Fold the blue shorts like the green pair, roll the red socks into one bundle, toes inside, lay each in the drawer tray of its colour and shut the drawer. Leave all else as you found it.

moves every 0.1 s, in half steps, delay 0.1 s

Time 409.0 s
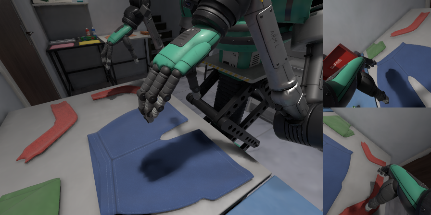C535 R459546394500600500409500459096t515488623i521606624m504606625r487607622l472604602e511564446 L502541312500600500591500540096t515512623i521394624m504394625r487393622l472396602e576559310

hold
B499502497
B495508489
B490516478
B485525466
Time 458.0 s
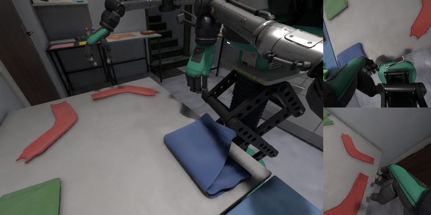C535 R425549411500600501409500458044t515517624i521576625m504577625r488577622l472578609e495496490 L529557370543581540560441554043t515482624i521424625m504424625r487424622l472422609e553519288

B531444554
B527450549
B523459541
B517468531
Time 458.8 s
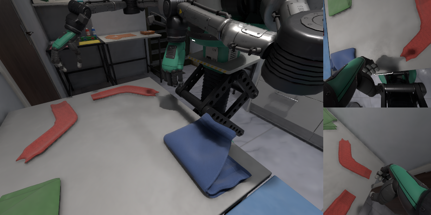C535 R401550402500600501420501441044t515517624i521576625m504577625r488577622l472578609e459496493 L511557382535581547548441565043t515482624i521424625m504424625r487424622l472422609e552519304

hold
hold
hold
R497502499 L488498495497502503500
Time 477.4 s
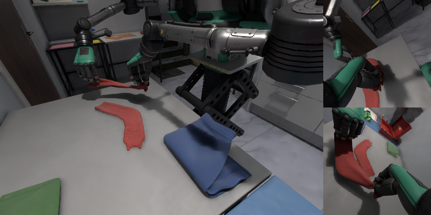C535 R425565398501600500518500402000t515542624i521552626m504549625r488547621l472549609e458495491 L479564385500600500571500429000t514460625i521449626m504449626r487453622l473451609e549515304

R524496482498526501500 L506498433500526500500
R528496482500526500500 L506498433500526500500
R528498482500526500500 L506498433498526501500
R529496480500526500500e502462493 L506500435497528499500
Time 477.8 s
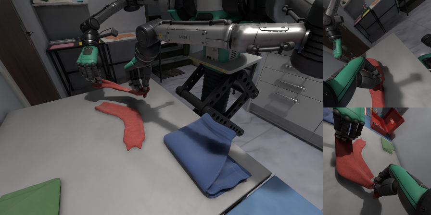C535 R430564394500600500499500400000t515542624i521552626m504549625r488547621l472549609e459491492 L480563372500600500557500418000t514460625i521449626m504449626r487453622l473451609e558512300

R529500480500526500500e501464491 L504502436499528498500
R531502479500528500500e499472485 L503504432499528498500e515494495
R532508477500528500500e497488484 L503508432500526500500e512494498
R534510474500528500500e496496482 L501510432498526501500e506494500
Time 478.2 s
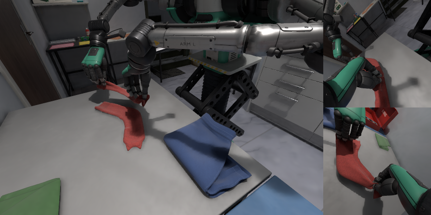C535 R436564390500600500480500402000t515542624i521552626m504549625r488547621l472549609e459485490 L481563358500600500540500408000t514460625i521450626m504449626r487453622l473451609e562511299

R534520474502526499500e493510477 L500520437499526498500
R524522476500524500500e492516475 L492524444499524498500
R511526475498520501500 L484528451500520500500
R494540477500514500500 L476540459498514501500
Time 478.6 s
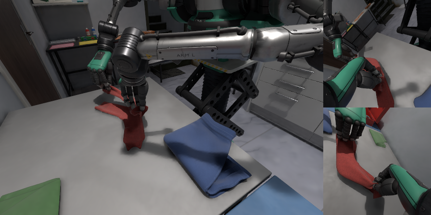C535 R442568385500600500464500407000t515542624i521553626m504549625r488547621l472549609e458486486 L480567346500600500524500403000t513460625i521449626m504449626r487453622l473451609e562511299

R481546475500508500500 L472546467498508501500
R476546476500504500500 L475548475499504498500
R479540482 L479542480
R484530488 L484532488
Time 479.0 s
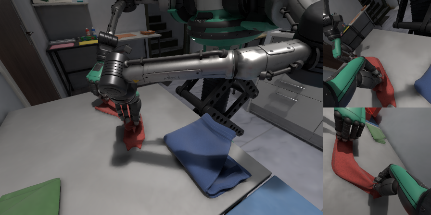C535 R438578379500600500459501409000t515542624i521553626m504549625r488547621l472549609e456492478 L474577339501600500518500402000t513460625i521450626m504449626r487453622l473451609e556516302

R489522493 L489524493
R492512496
hold
L500500500
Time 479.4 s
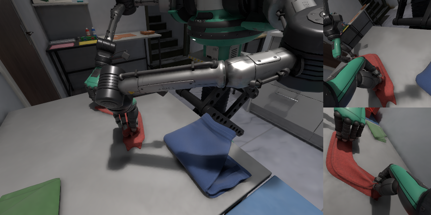C535 R436581378500600500459500409000t515542624i521553626m504549625r488547621l472549609e455494476 L473580338501600500518500402000t513460625i521450626m504449626r487453622l473451609e554517303

hold
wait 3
R502504499 L503502501
R503508501 L503506501
R503512501 L503510501
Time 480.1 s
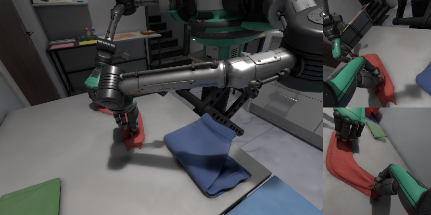C535 R436582378500600500459500409000t515542624i521553626m504549625r488547621l472549609e455495476 L473581338500600500518500402000t513460625i521450626m504449626r487453622l473451609e554517303

R503512501 L503512501
R503512501 L504512501
R503512501e498502494 L504510501
L504506501
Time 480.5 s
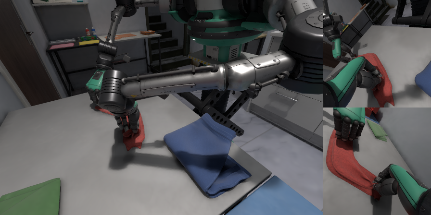C535 R437584379500600500459500409000t515542624i521552626m504549625r488547621l472549609e455496476 L473583338500600500518500402000t513460625i521450626m504449626r487453622l473451609e555518303

hold
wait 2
Rt504531484m501491495r500501501l500501500 L501506497t506467483i498519491r500499500l499499500
R502506499t502517492i499492496m500501498r499509502l498508501 L503506495t504481492i499507497m500500498r499492501l498493501
Rt501490500i500512500m500518501r498524503l498520502 L502504493t502508500i500487501m500486500r499481501l497481502
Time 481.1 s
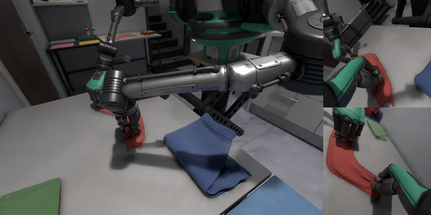C535 R437584379500600500459500409000t515542624i521552626m504549625r487547621l472549609e455495475 L474583338500600500518500402000t513460625i521450626m504449626r487453622l473451609e555518303

Rt500474501i500522499m500527500r499526501l499528500 L501504491t502524500i500478500m500475501r498471500l500474501
Rt501470501i500524499m501525500r501521498l502522499 L501506491t502528500i500476499m500477500r500478499
R500504500t500477500i499523499m501519499 L502504493i500479498m500482499r502488499
Rt500492499i499516499m501512499l502505499 L502504493t500507500i500482498m500487499r502495499l501493498
